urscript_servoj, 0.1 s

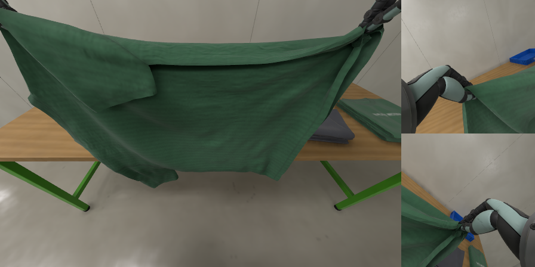R joints 113 88 -40 116 111 -120 99, 511 -275 423, 46 -8 -89, 88 -14 46, 0, tips 11 35 104, 18 42 105, 2 41 104. L joints 81 100 -13 106 126 -84 72, 503 291 422, 31 -46 -83, -94 -2 -34, 0, tips 12 -29 106, 18 -41 105, 4 -39 106. Torso joints 135. Base. Head 0 28. Camera 231 1 444, 72 0 -70, 0 -100 0
servoj([1.9769, 1.5312, -0.6956, 2.0262, 1.9382, -2.0912, 1.7217]) # right
rq_move(255) # right
set_thumb([0.011, 0.035, 0.104]) # right
set_index([0.018, 0.042, 0.105]) # right
set_middle([0.002, 0.041, 0.104]) # right
servoj([1.4118, 1.7412, -0.2314, 1.8472, 2.2022, -1.4600, 1.2551]) # left
rq_move(255) # left
set_thumb([0.012, -0.029, 0.106]) # left
set_index([0.018, -0.041, 0.105]) # left
set_middle([0.004, -0.039, 0.106]) # left
set_torso([0.135])
set_base([0.000, 0.000, 0.0000])
set_head([0.0013, 0.4880])

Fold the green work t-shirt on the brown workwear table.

servoj([1.9769, 1.5392, -0.6933, 2.0384, 1.9384, -2.0891, 1.7264]) # right
set_thumb([0.016, 0.065, 0.088]) # right
set_index([0.015, 0.021, 0.094]) # right
set_middle([0.004, 0.034, 0.100]) # right
servoj([1.4072, 1.7546, -0.2308, 1.8505, 2.2120, -1.4502, 1.2491]) # left
set_thumb([0.017, -0.063, 0.089]) # left
set_index([0.015, -0.020, 0.093]) # left
set_middle([0.005, -0.028, 0.099]) # left
